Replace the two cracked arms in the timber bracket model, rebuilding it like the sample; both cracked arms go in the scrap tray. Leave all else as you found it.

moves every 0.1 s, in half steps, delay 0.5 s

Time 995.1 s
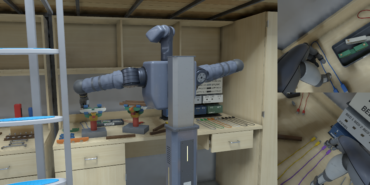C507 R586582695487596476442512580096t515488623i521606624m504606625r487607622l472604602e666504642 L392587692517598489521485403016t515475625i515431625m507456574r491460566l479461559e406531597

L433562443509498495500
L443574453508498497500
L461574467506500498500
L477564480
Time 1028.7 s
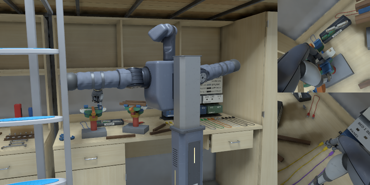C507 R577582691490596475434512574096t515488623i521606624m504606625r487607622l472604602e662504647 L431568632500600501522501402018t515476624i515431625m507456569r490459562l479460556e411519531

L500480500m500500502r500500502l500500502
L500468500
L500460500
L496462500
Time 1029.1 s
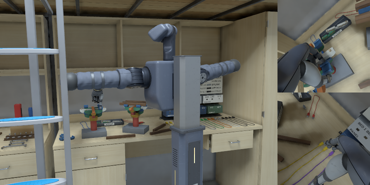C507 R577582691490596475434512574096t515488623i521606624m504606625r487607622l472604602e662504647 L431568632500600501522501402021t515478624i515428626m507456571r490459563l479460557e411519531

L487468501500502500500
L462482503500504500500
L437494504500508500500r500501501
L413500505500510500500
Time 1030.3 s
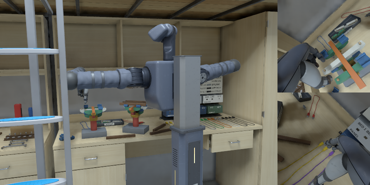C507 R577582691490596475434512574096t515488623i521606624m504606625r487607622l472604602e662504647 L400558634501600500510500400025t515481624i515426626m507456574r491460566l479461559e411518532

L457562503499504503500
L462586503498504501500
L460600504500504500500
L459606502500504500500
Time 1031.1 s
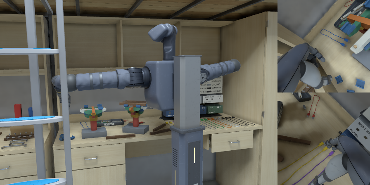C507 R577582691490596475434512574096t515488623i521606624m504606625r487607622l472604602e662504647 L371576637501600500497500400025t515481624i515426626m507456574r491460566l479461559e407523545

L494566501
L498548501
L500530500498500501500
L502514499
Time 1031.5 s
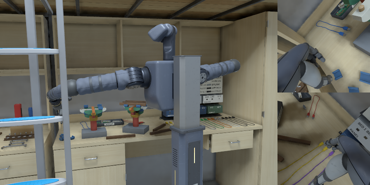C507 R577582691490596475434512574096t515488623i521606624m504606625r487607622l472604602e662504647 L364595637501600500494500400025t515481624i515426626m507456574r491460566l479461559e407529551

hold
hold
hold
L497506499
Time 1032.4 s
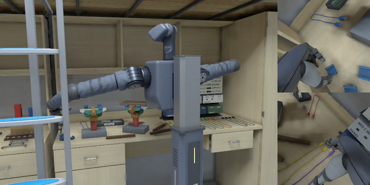C507 R577582691490596475434512574096t515488623i521606624m504606625r487607622l472604602e662504647 L363609637500600500494500400025t515481624i515426626m507456574r491460566l479461559e408535557

L500510500t500495500i500506500
Lt500496500i500506500
Lt500496500i500506500
Lt500497499i500504499r500500499
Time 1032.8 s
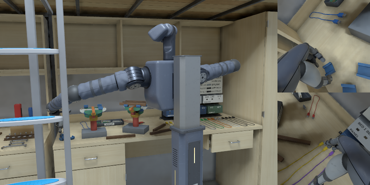C507 R577582691490596475434512574096t515488623i521606624m504606625r487607622l472604602e662504647 L362614636500600500494500400022t515479624i515428626m507456574r491460566l479461559e409538560

Lt501496499i501504499m500500498r500500498l500500498
Lm500500497r500500497
L500498500i501504499r500500497l500500497
L500492500t500496499m500500497
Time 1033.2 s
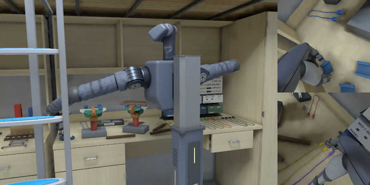C507 R577582691490596475434512574096t515488623i521606624m504606625r487607622l472604602e662504647 L362616636500600500494500400015t515475625i515432626m507456574r491460566l479461559e409539560

L502480499m500500497r499499498l500499498
L502460499
L500440500
L503418498
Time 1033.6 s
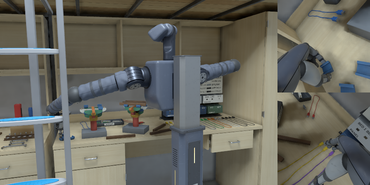C507 R577582691490596475434512574096t515488623i521606624m504606625r487607622l472604602e662504647 L362616636500600500494500400015t515475624i515433626m507456572r491460564l479461558e409539560

L508402497502498499500e492450465
L518394496502496499500
L529392494499494498500
L533394493499494498500
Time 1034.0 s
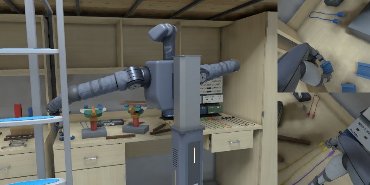C507 R577582691490596475434512574096t515488623i521606624m504606625r487607622l472604602e662504647 L362610636500600500494500400015t515475624i515434626m507456569r490459562l478460556e408535557

L535396492500494500500
L535398492500494500500
L538402493499494498500
L542422492499492498500
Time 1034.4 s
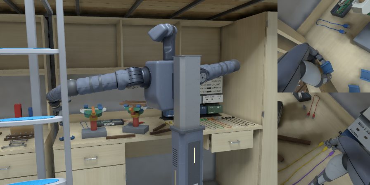C507 R577582691490596475434512574096t515488623i521606624m504606625r487607622l472604602e662504647 L365589636500600501496501400015t515475624i515434626m507456568r490459562l478460555e407525548

L552446489500490500500
L571472486500486500500
L590492481500484500500
L600500480499482498500
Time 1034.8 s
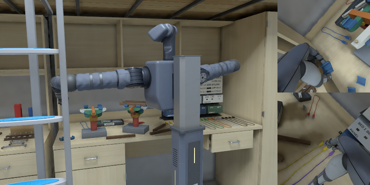C507 R577582691490596475434512574096t515488623i521606624m504606625r487607622l472604602e662504647 L372570634500600500500500400015t515475624i515434626m507456568r490459562l478460555e408521541

L599500481501482497500
L582500484501486497500
L563504487499488498500
L536514494
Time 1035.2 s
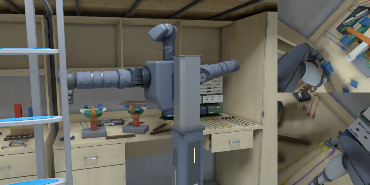C507 R577582691490596475434512574096t515488623i521606624m504606625r487607622l472604602e662504647 L386557631499600500510500400015t515475624i515434626m507456568r490459562l478460555e411517531

L515524498
L503526501
L500524500
L500514500
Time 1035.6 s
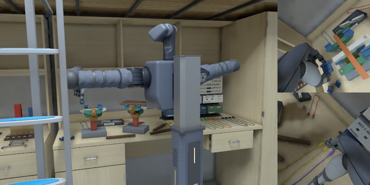C507 R577582691490596475434512574096t515488623i521606624m504606625r487607622l472604602e662504647 L403557628500600500520500402015t515475624i515434626m507456568r490459562l478460555e414516524

hold
L500500500
hold
hold
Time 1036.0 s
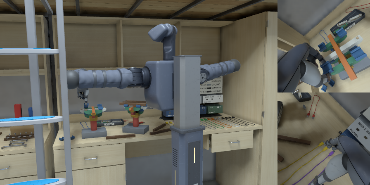C507 R577582691490596475434512574096t515488623i521606624m504606625r487607622l472604602e662504647 L408561627500600500523500403015t515475624i515434626m507456568r490459562l478460555e414516523

L497508499501500502500
L494514501502498503500
L496518500
L498518501501500502500
L498516501
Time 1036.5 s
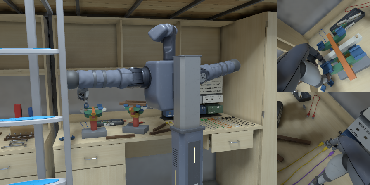C507 R577582691490596475434512574096t515488623i521606624m504606625r487607622l472604602e662504647 L408563627500600500523500403015t515475624i515434626m507456568r490459562l478460555e414516523

L500514500
L500508500
hold
hold
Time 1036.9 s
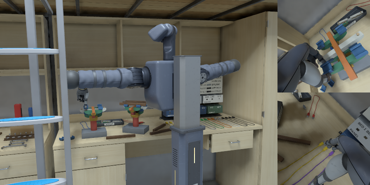C507 R577582691490596475434512574096t515488623i521606624m504606625r487607622l472604602e662504647 L407566627499600501524501403015t515475624i515434626m507456568r490459562l478460555e415516523

Lt501497499i500503499r500499499
Lt500499500i500501500r500500499
Lt500501500i500499500r500500501
Lt500502500i500498500r500500501
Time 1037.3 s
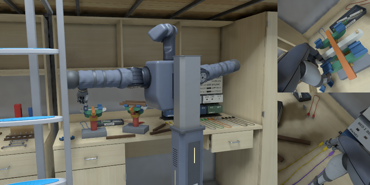C507 R577582691490596475434512574096t515488623i521606624m504606625r487607622l472604602e662504647 L407568627498600501524501403015t515475624i515434626m507456568r490459562l478460555e415516523

Lt500503500i500497500
Lt500503500i500497500
Lt500501500i500496500m500500502r500500501l500500501
Lm500500504r500500502l500501502
L500498500t500502500i500496500m499500504l501501503
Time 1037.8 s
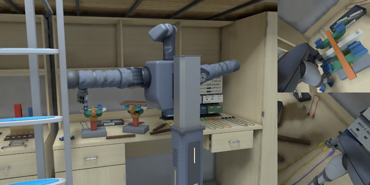C507 R577582691490596475434512574096t515488623i521606624m504606625r487607622l472604602e662504647 L407568627498600501524501403017t515476624i515433626m507456568r490459562l478460555e415516523

L500492500t500503500m499500504r500500502l501501503
L500482500r500500502
L500470500
L500462500
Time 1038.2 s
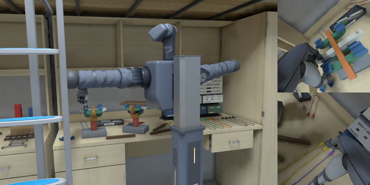C507 R577582691490596475434512574096t515488623i521606624m504606625r487607622l472604602e662504647 L407568627498600501524501403021t515479624i515429626m507456569r490459562l478460556e415516523

L499460498
L493466497500504500500
L478480495500512500500
L460494492500522500500
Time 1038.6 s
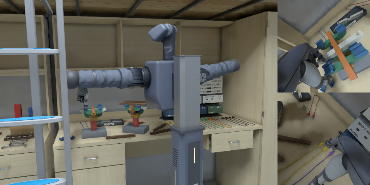C507 R577582691490596475434512574096t515488623i521606624m504606625r487607622l472604602e662504647 L407566627498600501524501403025t515481624i515425626m506456574r490459565l479461559e415516523

L443500488499530498500
L435500486499536498500
L432500486500538500500
L431502484500538500500
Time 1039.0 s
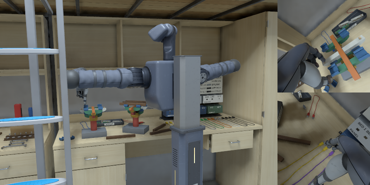C507 R577582691490596475434512574096t515488623i521606624m504606625r487607622l472604602e662504647 L406558627498600501521501402025t515481624i515425626m506456574r490459565l479461559e415516523

L434508485500538500500
L437522485500536500500
L446550489498530501500
L457578492498524501500
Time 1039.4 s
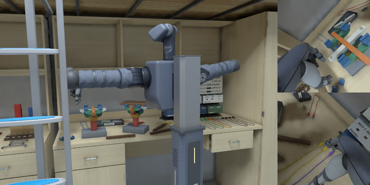C507 R577582691490596475434512574096t515488623i521606624m504606625r487607622l472604602e662504647 L392558624500600501495501400025t515481624i515425626m506456574r490459565l479461559e414516525

L465596493498520501500e488514534
L467602492501518502500e489514535
L468600494501516502500
L471598495498516501500
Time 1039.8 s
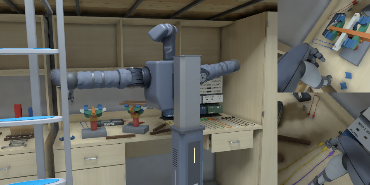C507 R577582691490596475434512574096t515488623i521606624m504606625r487607622l472604602e662504647 L379563621500600501470501405025t515481624i515425626m506456574r490459565l479461559e411518532

L480588494498512501500
L488576496501508502500
L493566497
L497560499
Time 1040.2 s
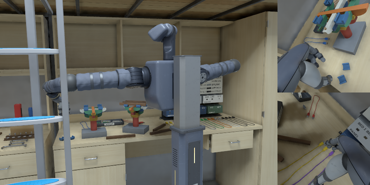C507 R577582691490596475434512574096t515488623i521606624m504606625r487607622l472604602e662504647 L372582620500600501458501409025t515481624i515425626m506456574r490459565l479461559e409521538

L500546500
L500530500
L500512500
hold
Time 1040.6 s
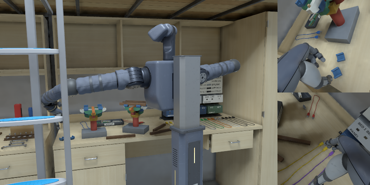C507 R577582691490596475434512574096t515488623i521606624m504606625r487607622l472604602e662504647 L368601619500600501451501413025t515481624i515425626m506456574r490459565l479461559e408529548

hold
hold
L500508500
L498516501497500499500
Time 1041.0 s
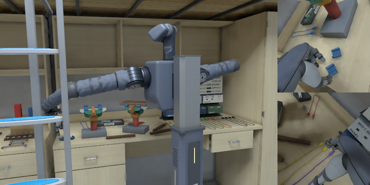C507 R577582691490596475434512574096t515488623i521606624m504606625r487607622l472604602e662504647 L368609619500600500451500413025t515481624i515425626m506456574r490459565l479461559e408532551

L498526501
L500532500t500495500i499505499
L500528500i499506499
L500520500t500495500i500506500
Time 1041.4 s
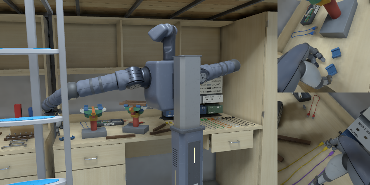C507 R577582691490596475434512574096t515488623i521606624m504606625r487607622l472604602e662504647 L368609619500600501451500413025t515481624i515425626m506456574r490459565l479461559e408532551

L499512498t500496500i500504500
Lt500496500i500504500
Li500505500
Lt500501500i500501500
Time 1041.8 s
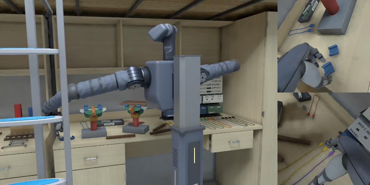C507 R577582691490596475434512574096t515488623i521606624m504606625r487607622l472604602e662504647 L368614619500600499451500413022t515479624i515427625m506456574r490459565l479461559e408535553

Lt500497499i500504499m500500499r500500499l500500499
Lm500500497r500500498l500500498
L500498500t500494499i500504499r500500497l500500497
L500490500m500500497r500500497
L500478500m500500497l500499498e496482493
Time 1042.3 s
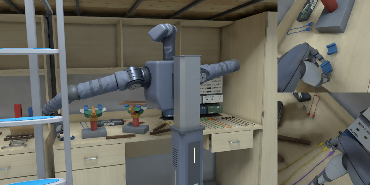C507 R577582691490596475434512574096t515488623i521606624m504606625r487607622l472604602e662504647 L368616619500600499451500413015t515475624i515432626m506457574r490459565l479461559e408536555

L500456500i501504499r500499498
L500434500
L504414500
L508398502500498500500
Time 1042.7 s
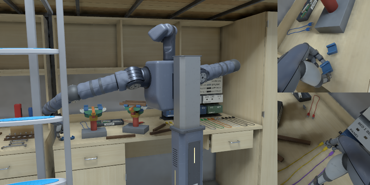C507 R577582691490596475434512574096t515488623i521606624m504606625r487607622l472604602e662504647 L368616619500600499451499413015t515475624i515433625m506456572r490459564l479461557e408536555

L515390505500496500500
L522390510500492500500
L529394512500490500500
L532394513501490497500
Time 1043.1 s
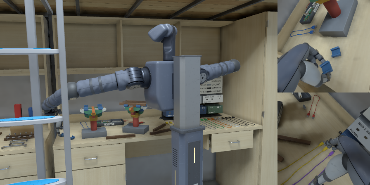C507 R577582691490596475434512574096t515488623i521606624m504606625r487607622l472604602e662504646 L368605619500600499451499413014t515474624i515433625m506456569r490459561l478460555e407529549

L532396513501490497500
L533404515500490500500
L538428516500488500500
L548454520500486500500
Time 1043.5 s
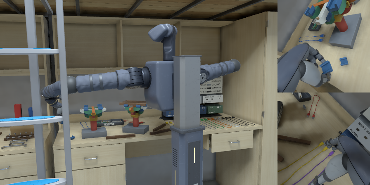C507 R577582691490596475434512574096t515488623i521606624m504606625r487607622l472604602e662504646 L371585620500600499454499411014t515474624i515433625m506456569r490459561l478460555e408523542

L567478529499480498500
L586492536501474497500
L598500540502470499500
L602500542502466499500
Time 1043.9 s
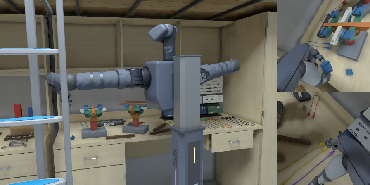C507 R577582691490596475434512574096t515488623i521606624m504606625r487607622l472604602e662504646 L379561623500600500462500407014t515474624i515433625m506456569r490459561l478460555e409518536

L605500543502466499500
L605500543500468500500t501496499l501500499e490498525
L605500543500468500500e485496540
L600500543502468499500e485498554
